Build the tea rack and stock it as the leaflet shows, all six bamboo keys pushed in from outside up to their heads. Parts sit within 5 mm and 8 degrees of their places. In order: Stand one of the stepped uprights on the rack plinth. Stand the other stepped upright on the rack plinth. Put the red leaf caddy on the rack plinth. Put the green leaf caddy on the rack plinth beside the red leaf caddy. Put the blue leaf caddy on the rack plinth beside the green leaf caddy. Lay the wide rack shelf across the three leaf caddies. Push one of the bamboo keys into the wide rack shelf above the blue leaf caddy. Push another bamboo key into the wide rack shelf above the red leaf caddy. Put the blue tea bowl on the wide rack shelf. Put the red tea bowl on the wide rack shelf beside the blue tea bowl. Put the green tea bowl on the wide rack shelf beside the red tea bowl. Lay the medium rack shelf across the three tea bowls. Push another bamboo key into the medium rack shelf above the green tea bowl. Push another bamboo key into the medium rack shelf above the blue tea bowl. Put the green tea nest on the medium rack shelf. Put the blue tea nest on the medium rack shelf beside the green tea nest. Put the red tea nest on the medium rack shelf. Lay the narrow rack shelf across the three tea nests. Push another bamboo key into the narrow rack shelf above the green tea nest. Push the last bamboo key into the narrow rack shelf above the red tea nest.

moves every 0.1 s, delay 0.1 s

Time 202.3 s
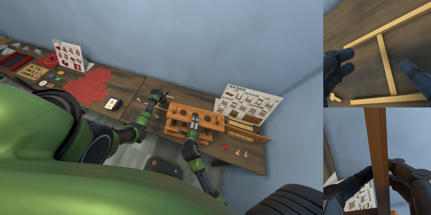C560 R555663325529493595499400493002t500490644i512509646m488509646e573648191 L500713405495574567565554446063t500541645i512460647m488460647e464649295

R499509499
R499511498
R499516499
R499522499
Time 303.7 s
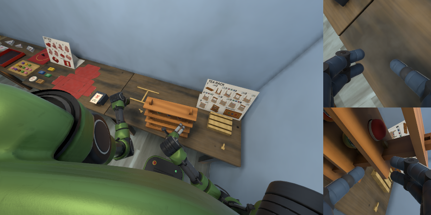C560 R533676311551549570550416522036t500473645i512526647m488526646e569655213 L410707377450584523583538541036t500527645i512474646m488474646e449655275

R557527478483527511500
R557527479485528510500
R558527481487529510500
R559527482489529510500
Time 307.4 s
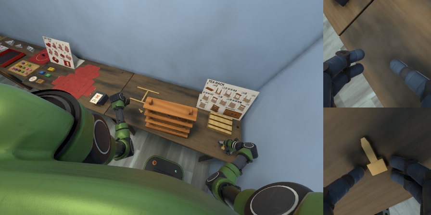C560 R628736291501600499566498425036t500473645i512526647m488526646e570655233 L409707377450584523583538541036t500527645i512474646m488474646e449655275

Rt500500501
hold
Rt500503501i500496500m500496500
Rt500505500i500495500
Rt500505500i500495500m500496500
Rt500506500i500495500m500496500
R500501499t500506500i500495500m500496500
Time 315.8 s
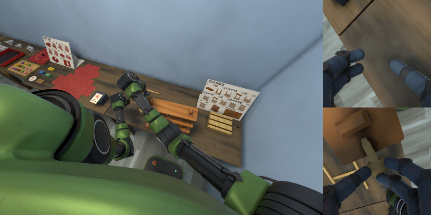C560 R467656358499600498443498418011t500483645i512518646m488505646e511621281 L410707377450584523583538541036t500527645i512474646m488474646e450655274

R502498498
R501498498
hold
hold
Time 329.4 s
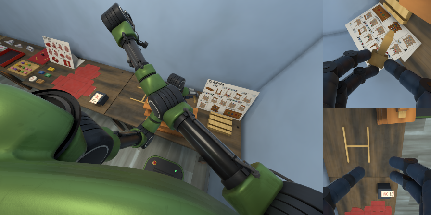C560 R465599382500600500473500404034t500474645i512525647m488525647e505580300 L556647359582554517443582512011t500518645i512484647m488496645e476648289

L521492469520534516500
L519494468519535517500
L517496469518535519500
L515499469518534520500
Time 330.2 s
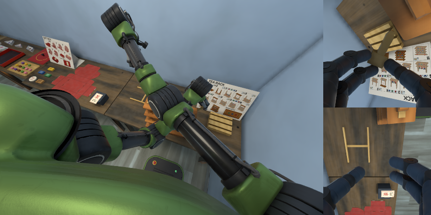C560 R464599382500600500473500404034t500474645i512525647m488525647e505580300 L567646338550586488460534585011t500518645i512484647m488496646e491643288

L501513479513528529500
L498515485513524528500
L496517492510517522500
L493517497507511514500
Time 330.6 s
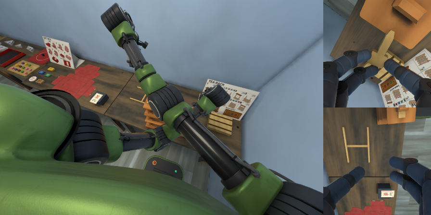C560 R464599382500600500473500404034t500474645i512525647m488525647e504580300 L567651331514599492485510598011t500518645i512484647m488496646e498641284

L494513499504505507500
hold
hold
hold
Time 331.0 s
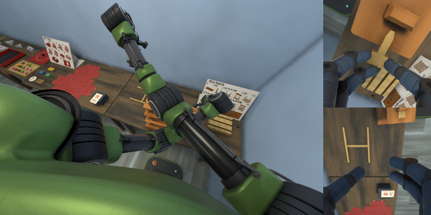C560 R464599382500600500473500404034t500474645i512525647m488525647e504580300 L565655330500600498493502600011t500518645i512484647m488496646e498642281

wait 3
L501500498
hold
hold
L498502499
L495504500
L492504501
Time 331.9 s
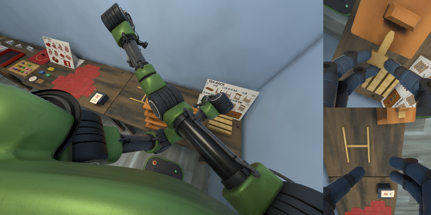C560 R464599382500600500473500404034t500474645i512525647m488525647e504580300 L565656330500600498493502600011t500518645i512484647m488496646e498642281

L490502502
L490500502
L490500502
hold
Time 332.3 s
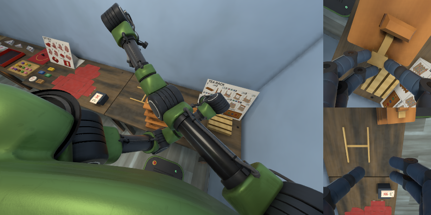C560 R464599382500600500473500404034t500474645i512525647m488525647e504580300 L562657331500600498493502600011t500518645i512484647m488496646e496643281

L497500499
hold
hold
Lt500497499i500505498
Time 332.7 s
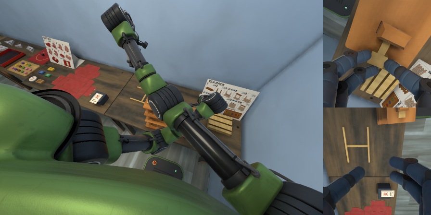C560 R464599382500600500473500404034t500474645i512525647m488525647e505580300 L560657332500600498493502600011t500518645i512484647m488495646e495644281

Lt500499500i500500501
Lt500502500i500499500m500498500
Lt500503500i500497500m500497500
Lt500504500i500496499m500495500
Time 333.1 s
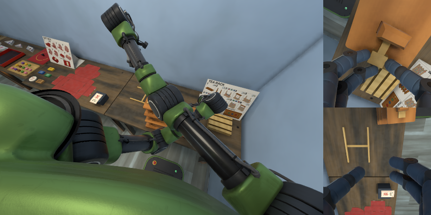C560 R464599382500600500473500404034t500474645i512525647m488525647e504580300 L560657331500600498493502600014t500520645i512482647m488495646e495644281

Lt500508500i500492499m500487500
Li500494500m500483501
Lt500503500m500485501
hold
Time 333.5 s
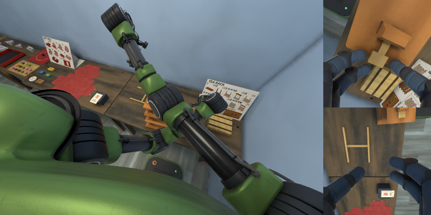C560 R464599382500600500473500404034t500474645i512525647m488525647e504580300 L560657331500600498493502600032t500527645i512476647m488481646e495644281

hold
L504499498500502500500
L509499497500503500500
L513498496500506500500
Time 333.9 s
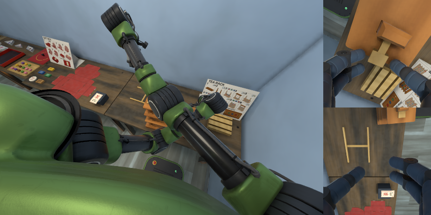C560 R464599382500600500473500404034t500474645i512525647m488525647e505580300 L561657331500600498494502600034t500527645i512475647m488475647e495644281

L512499496501509500500
L509499497501511500500
L507499497501512500500
L506499498501512500500
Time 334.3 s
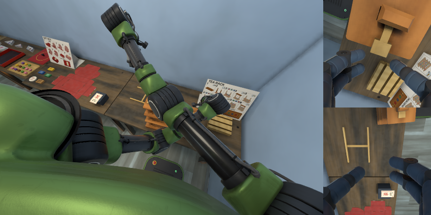C560 R464599382500600500473500404034t500474645i512525647m488525647e504580300 L564657331500600498505502600034t500527645i512475647m488475647e496643281

L506499498501512500500
L506499498501512499500
L506499498501512499500
L507500503501510500500
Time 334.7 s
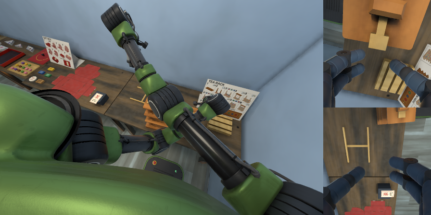C560 R464599382500600500473500404034t500474645i512525647m488525647e504580300 L566657330500600499520501598034t500527645i512475647m488475647e496643281

L507500510
L504500514500503500500
L499499513
L494500509
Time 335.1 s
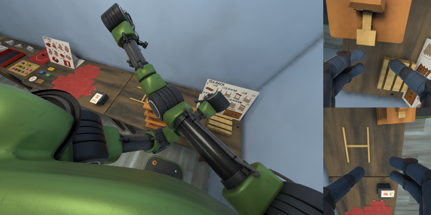C560 R464599382500600500473500404034t500474645i512525647m488525647e504580300 L568657334500600500527500596034t500527645i512475647m488475647e496643282

L490499506
L487499504
L486499502
L489500501
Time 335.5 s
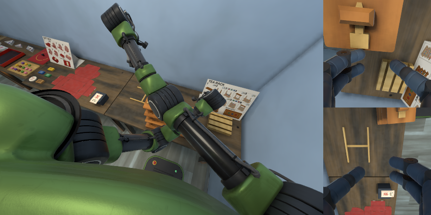C560 R464599382500600500473500404034t500474645i512525647m488525647e504580300 L564657337500600500527500596034t500527645i512475647m488475647e495643283

hold
hold
hold
L501499499
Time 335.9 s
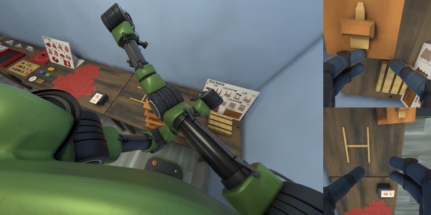C560 R464599382500600500473500404034t500474645i512525647m488525647e504580300 L562657337500600500527500596034t500527645i512475647m488475647e493644283

hold
L504493498t500508501i500491500m500491500
L511482495t500513501i500487500m500487500
L511475490506498499500
L502475482517494498500t500506500
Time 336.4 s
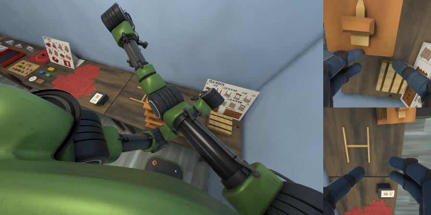C560 R464599382500600500473500404034t500474645i512525647m488525647e505580300 L564655337500600500527500596047t500533646i512469647m488469647e495643283

L484480472525492499500
L466484463527492502500
L453488460525494506500
L446492461523496508500
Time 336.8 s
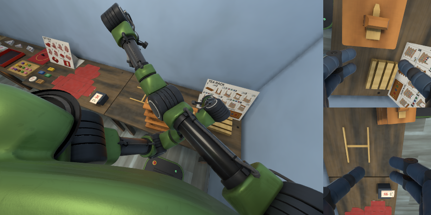C560 R464599382500600500473500404034t500474645i512525647m488525647e504580300 L560647329500597523520477595059t500539646i512463647m488463647e491647274

L443495464521497510500
L441496467519498511500
L441496468517499512500
L440496469516500512500
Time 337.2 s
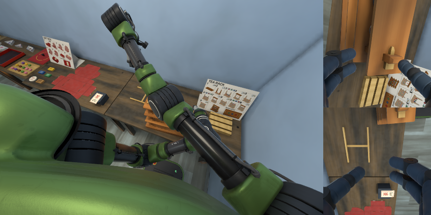C560 R465599382500600500473500404034t500474645i512525647m488525647e505580301 L541644317489587548520455587059t500539646i512462647m488462647e474654264

L440496469515500511500
L440495471513501511500
L445495474511501510500
L452496479508502508500
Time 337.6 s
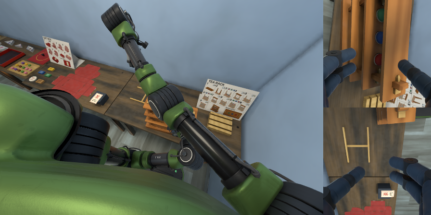C560 R465599382500600500473500404034t500474645i512525647m488525647e505580301 L520642307480575563527442577059t500539646i512462647m488462647e453656261

L466497486505501506500
L482499492
L494499496
hold
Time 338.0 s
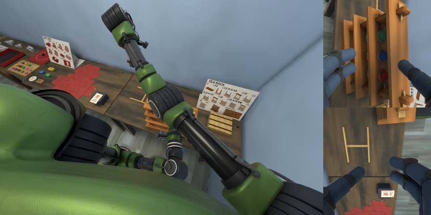C560 R465599382500600500473500404034t500474645i512525647m488525647e505580301 L506641302476568569533439572059t500539646i512462647m488462647e440655263

hold
hold
hold
hold
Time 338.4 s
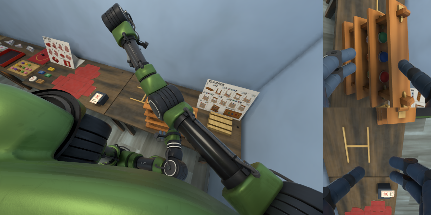C560 R465599382500600500473500404034t500474645i512525647m488525647e505580301 L506641302475568569533439572059t500539646i512462647m488462647e440655263

hold
hold
hold
hold
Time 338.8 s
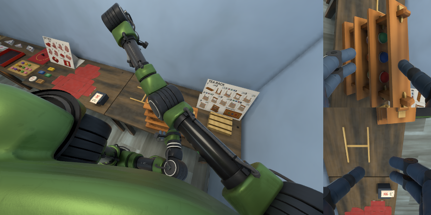C560 R465599382500600500473500404034t500474645i512525647m488525647e505580301 L506641302475568569533439572059t500539646i512462647m488462647e440655263

hold
hold
hold
hold
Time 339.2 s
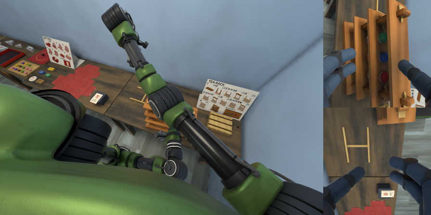C560 R465599382500600500473500404034t500474645i512525647m488525647e505580301 L506641302475568569533439572059t500539646i512462647m488462647e440655263

done
